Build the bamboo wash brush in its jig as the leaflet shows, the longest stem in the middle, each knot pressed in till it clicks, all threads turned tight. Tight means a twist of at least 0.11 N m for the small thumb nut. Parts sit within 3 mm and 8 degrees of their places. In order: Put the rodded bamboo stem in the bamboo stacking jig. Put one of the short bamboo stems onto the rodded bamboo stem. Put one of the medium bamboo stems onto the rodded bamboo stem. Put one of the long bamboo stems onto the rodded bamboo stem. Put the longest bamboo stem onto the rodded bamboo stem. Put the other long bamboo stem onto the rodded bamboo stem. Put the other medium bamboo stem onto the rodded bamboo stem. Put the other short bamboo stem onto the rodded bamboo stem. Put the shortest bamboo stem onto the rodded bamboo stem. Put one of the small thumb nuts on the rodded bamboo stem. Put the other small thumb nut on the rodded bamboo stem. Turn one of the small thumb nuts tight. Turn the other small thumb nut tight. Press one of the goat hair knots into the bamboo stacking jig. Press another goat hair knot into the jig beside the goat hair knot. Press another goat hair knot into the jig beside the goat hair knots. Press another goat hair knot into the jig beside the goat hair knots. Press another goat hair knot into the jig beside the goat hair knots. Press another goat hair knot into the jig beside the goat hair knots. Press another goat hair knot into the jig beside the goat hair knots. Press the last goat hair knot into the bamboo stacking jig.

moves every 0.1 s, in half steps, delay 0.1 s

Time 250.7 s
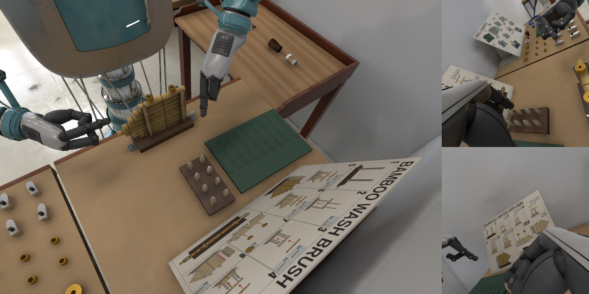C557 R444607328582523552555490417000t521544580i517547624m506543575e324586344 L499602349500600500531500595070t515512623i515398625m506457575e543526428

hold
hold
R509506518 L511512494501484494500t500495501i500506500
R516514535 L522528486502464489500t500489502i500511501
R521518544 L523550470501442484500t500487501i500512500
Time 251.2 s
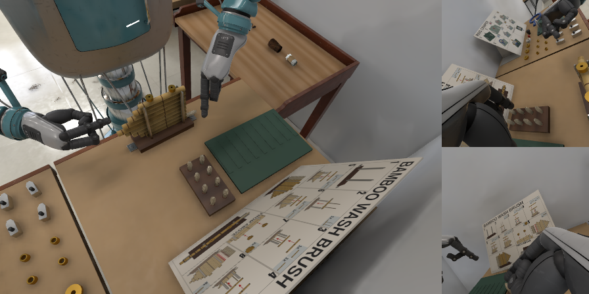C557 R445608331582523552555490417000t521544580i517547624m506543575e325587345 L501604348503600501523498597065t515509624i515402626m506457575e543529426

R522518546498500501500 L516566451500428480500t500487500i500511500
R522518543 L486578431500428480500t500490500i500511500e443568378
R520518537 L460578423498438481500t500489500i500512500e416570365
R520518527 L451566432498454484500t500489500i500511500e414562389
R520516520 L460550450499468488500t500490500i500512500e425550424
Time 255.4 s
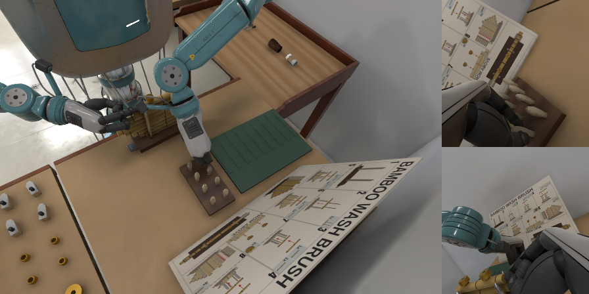C557 R454616345582524552555490417000t521544580i517547624m506543575e331595349 L495638328519598510455500589000t515464624i516442625m507456567e520557392

Ri499502500 L500470500m500500497e506476498
Ri499504501 L500452500e513462500
L502440506498498504500e523460510
Ri500496499 L508448527491494522500m500499498e551474544
Ri501494498 L514464549482492539500e578488584
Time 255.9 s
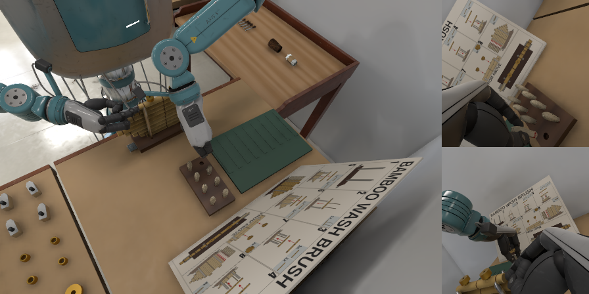C557 R454616345582524552555490417000t521544580i517549624m506543575e331595349 L495626330512599507453499588000t515464624i516442625m507456564e526549396

Ri501493497 L519486568474490552500
Ri500497499 L519502576472488559500
Ri500499500 L517510580471488562500
Ri499504502 L516512578470488563500
Ri499503501 L516514578470488563500e520536663
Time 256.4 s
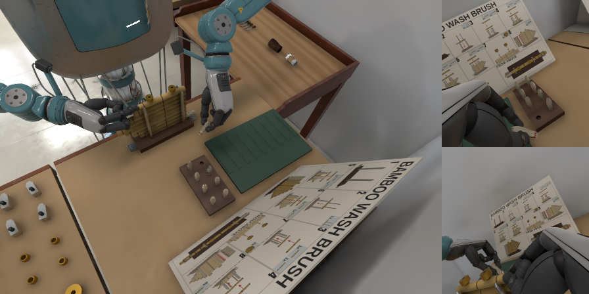C557 R454616345582524552555490417000t521544580i518544623m506543575e331595349 L497625349462590479445496583000t515464624i516442625m507455563e544557435

Ri499503501 L518514577470488560500e500532650
L515514566476490551500e488528621
Ri499503501 L510514553480492540500e481528592
Ri499503501 L506514545482494536500
Ri499504501 L503516540484494535500
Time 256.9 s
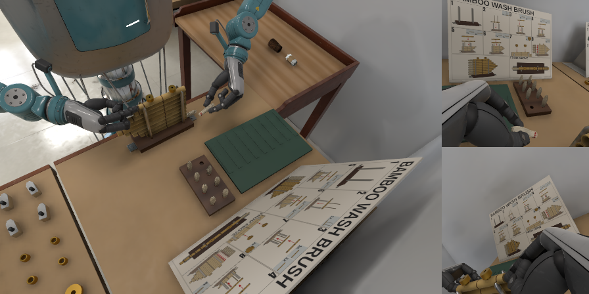C557 R454616345582524552555490417000t521544580i517547624m506543575e331595349 L499627364432559457441490580000t515464624i516442625m507455563e541565465

L501522534486494531500
Ri499504501 L498526531486496525500
Ri500501500 L496528531488496524500
Ri500499500 L494530529489494526500
Ri500497499 L486544525486492528500
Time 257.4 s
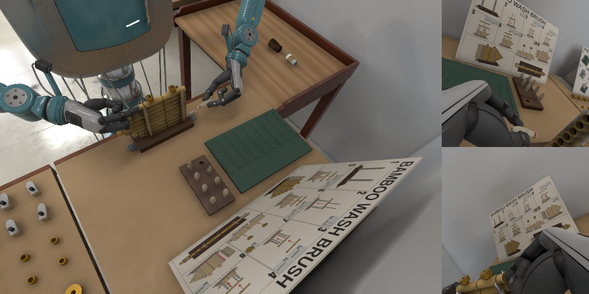C557 R454616345582524552555490417000t521544580i517549624m506543575e331595349 L498633373422535449441485579000t515464624i516442625m507455563e527579480

Ri501496499 L476554521486492528500
Ri500501500 L466540505492496519500
Ri500499500 L466516488496498508500
Ri500499499 L478504487
Ri501494498
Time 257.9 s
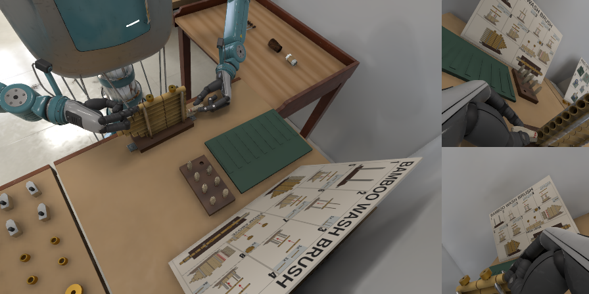C557 R454616345582524552555490417000t521544580i518546623m506543575e331595349 L491640373420520444440482578000t515464624i516442625m507455563e515591481

Ri501497499 L499500498
Ri500501501
Ri500501501
hold
Ri499501500
